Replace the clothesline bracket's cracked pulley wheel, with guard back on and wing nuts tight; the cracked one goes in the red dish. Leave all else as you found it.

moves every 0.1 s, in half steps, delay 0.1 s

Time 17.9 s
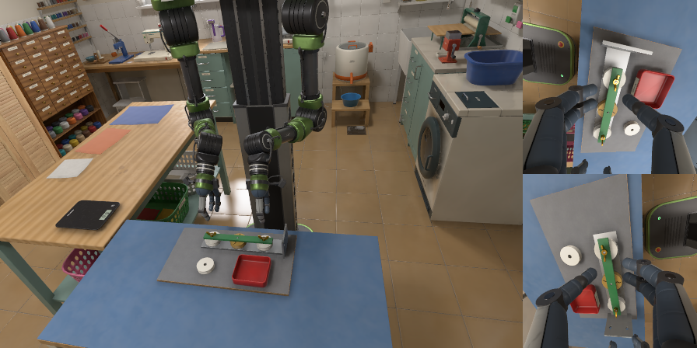C536 R437677451496599486526514595036t500473646i512526647m488526647e421640558 L482677443499599486491486401035t500527646i512474646m488474646e535640537

hold
hold
hold
hold
R499500513 L503500495
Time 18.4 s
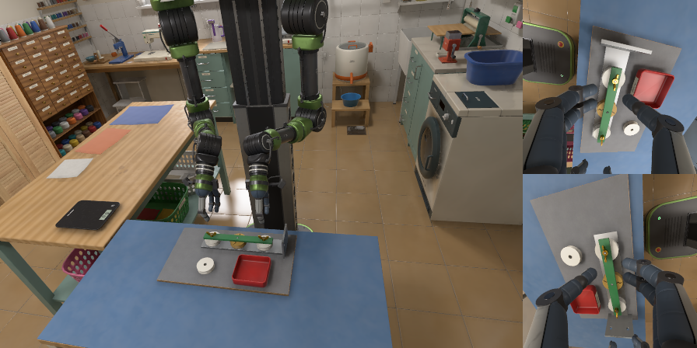C536 R437678451496599486526514595036t500473646i512526647m488526647e421640558 L482678443499599486491486401035t500527646i512474646m488474646e535640537

R497506521 L502506488500502500500
R492524530500502500500 L501522482
R491544534 L502542485
R493566528 L502566492
R497578517 L501580498
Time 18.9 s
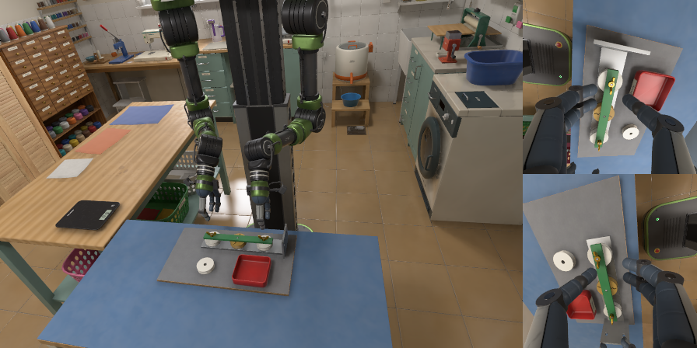C536 R436683456496599487527514595036t500473646i512526647m488526647e420639562 L482682440499599486490486401035t500527646i512474646m488474646e534640535

R501576507 L502576501
R501562503 L501562503
R502540501 L501540503
R502522501 L501522503
R502510501 L503510502
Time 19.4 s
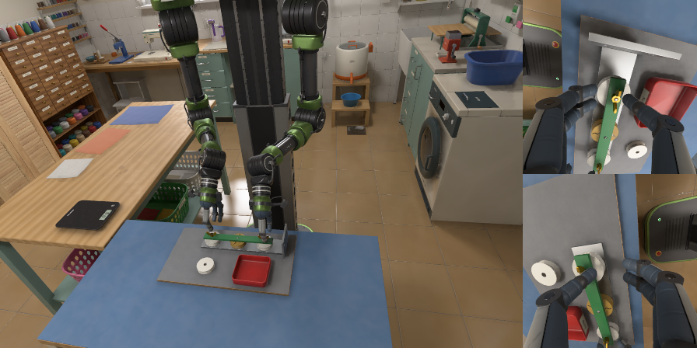C536 R435696457496599487527514595036t500473646i512526647m488526647e419639564 L482696439499599486490486401035t500527646i512474646m488474646e534640536

R499502502 L508504502
R496500503 L517500507
R490498501 L523498513
R484498496 L524498527
R477498487 L517498539
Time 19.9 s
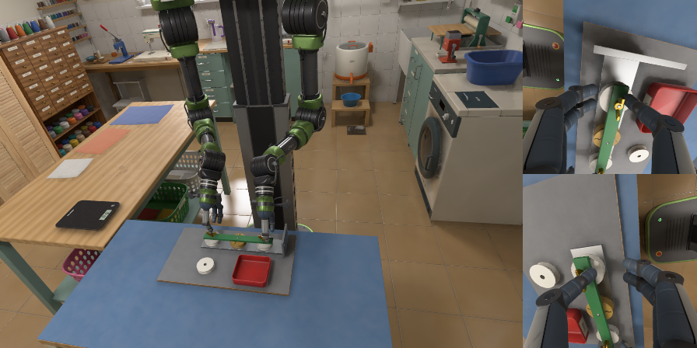C536 R434697457496599487527514595036t500473646i512526647m488526647e419639564 L485697440498599486490486402036t500528646i512474646m488474646e535640537

R481498473 L502500547
R488498464t500499500 L485498544
R503498461 L468498533t500497499
R518500464t500497500 L457498515t500496499
R530500475t500496501 L454498497
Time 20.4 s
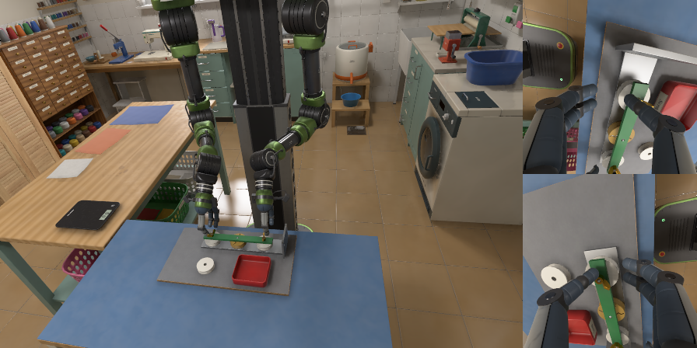C536 R432697450496599486527514595033t500475645i512526647m488526647e421639560 L483697449499599486490486402037t500529646i512474646m488474646e539639542

R537498486 L457498483
R538498501 L469498469
R535498510t500498500 L484498459
R527498517t500500499 L503498461
R517500519 L518498467t500503501
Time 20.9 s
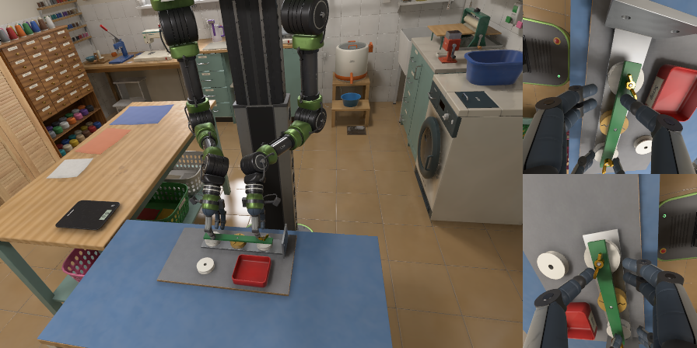C536 R439697449496599486527514595039t500470646i512526647m488526647e421640556 L476697443499599486490486402032t500523645i512474646m488474646e534640536

R508500514t500503499 L525500480t500504501
Rt500504499 L522500489t500505501
Rt500505499 L515500497t500505501
Lt500505501
Rt500505500
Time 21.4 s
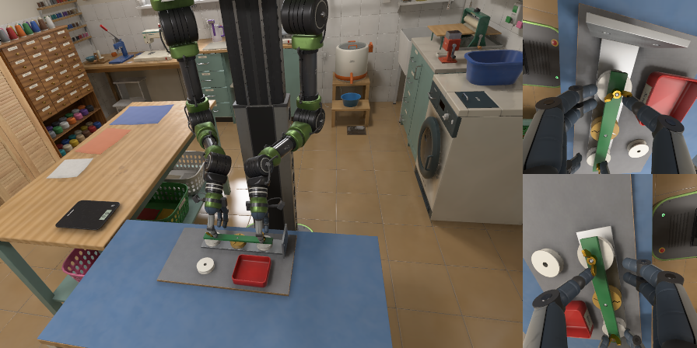C536 R440697450496599486527514595039t500470645i512526647m488526647e421640557 L480697439498599486489486402036t500527645i512474646m488474646e533640534

Rt500505500
Rt500505500 L503498504
Rt500505499
Lt500500499
Rt500504499
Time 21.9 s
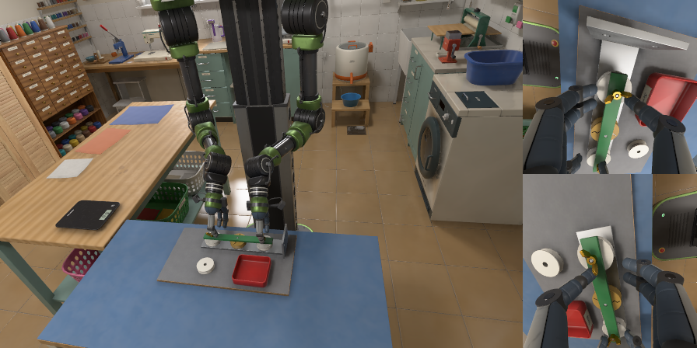C536 R440697450496599486527514595036t500473646i512526647m488526647e421640557 L480697439499599486489486402038t500529646i512474646m488474646e533640535

R504498505 L504500500t500499499
R509498509 L510500499t500498500
R507498520 L519498499
R503498531 L527498501
R489498537 L533498514t500499500
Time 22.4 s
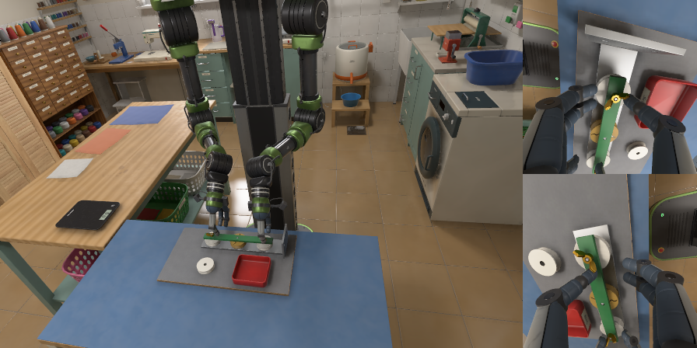C536 R441697452496599486527514595035t500474645i512526647m488526647e420640558 L482697439499599486489486402037t500528645i512474646m488474646e533640535

R472498537 L536498527t500498500
R459498525 L525498541
R452498508t500501500 L508498548
R457498487 L485500547t500497500
R464498471t500498500 L466500536
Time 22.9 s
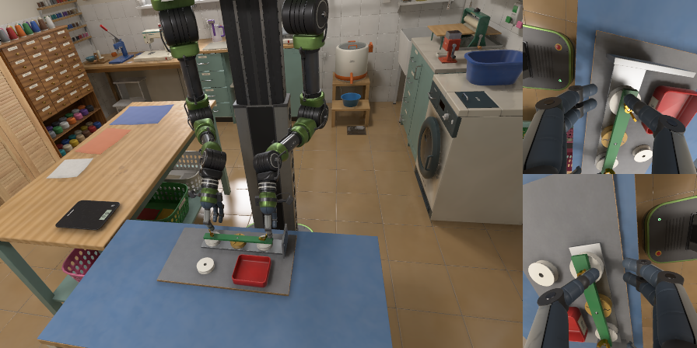C536 R435697457496599486527514595032t500477645i512526647m488526647e419639565 L487697446499599486490486402037t500529646i512474646m488474646e537639541

R480500457 L454498518t500496499
R499500452t500496501 L448498499
R518500460t500495501 L454498479
R533498470t500493502 L465500464
R542498487 L486498456t500502501
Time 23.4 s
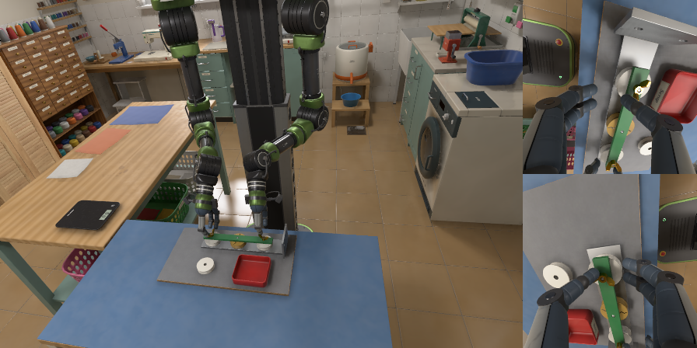C536 R433697449496599487527514595033t500476645i512526647m488526647e421640558 L478697447499599486490486401032t500523645i512474646m488474646e537639538

R546498500 L507500454
R543498517t500498500 L527498464t500505501
R537498532 L539498478t500505501
R521498544t500501499 L544498495t500505501
R502498549t500503499 L546498507t500504501
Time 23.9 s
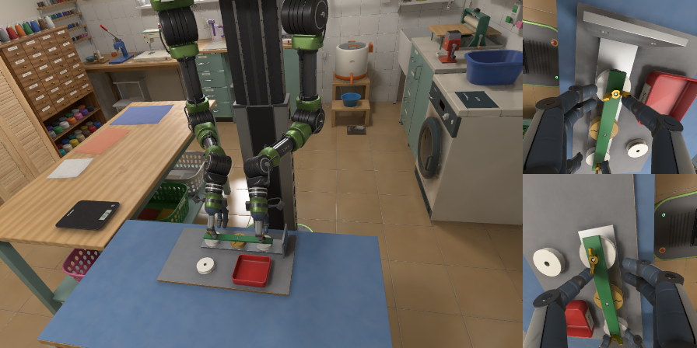C536 R441697450496599486527514595040t500468646i512526647m488526647e421640556 L480697439498599486489486402034t500526645i512474646m488474646e533640534

R480498544t500505499 L539498524
R464498535t500506499 L532498538
R455498516t500506499 L513500546
R452500501t500505499 L493500549t500497499
R457500478t500503500 L472500542t500496499
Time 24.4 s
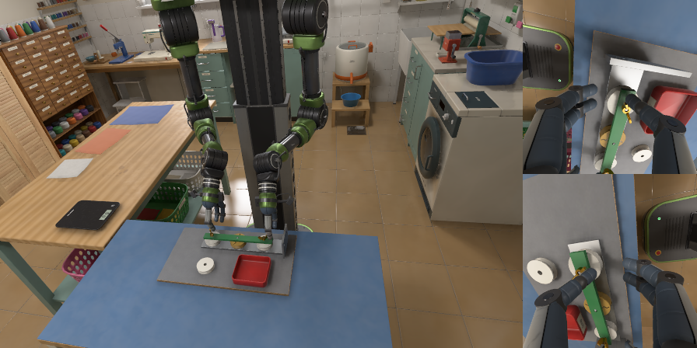C536 R436697457496599486527514595035t500474645i512526647m488526647e419639564 L487696445498599486490486402040t500531646i512474646m488474646e537639541

R468500464 L458498527t500495499
R488500455t500499501 L450498507t500495499
R506500456t500496501 L450498486
R525500463t500495501 L462498470t500498499
R536498476t500494501 L478500458
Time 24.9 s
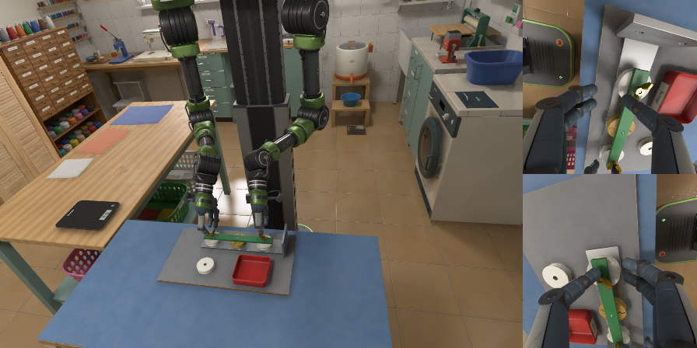C536 R432697450496599487527514595031t500477645i512526647m488526647e421639559 L478696447499599486490486401033t500525645i512474646m488474646e537639539

R544498490t500494501 L500500454
R547498506 L519498458t500503501
R542498523 L534498471t500504501
R532498538 L542498487t500505501
R512498548 L546498503t500505501
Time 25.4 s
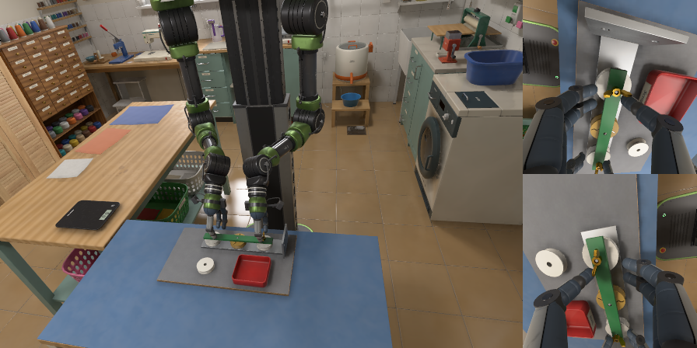C536 R440697449496599486527514595039t500469646i512526647m488526647e421640556 L480696439498599486490486401033t500525645i512474646m488474646e533640534

R493498549t500503500 L545498518t500504501
R475498541t500504500 L534498533t500502501
R461498529t500505499 L520498546
R451500510t500506499 L501500548t500497500
R450500491 L481500547t500496500
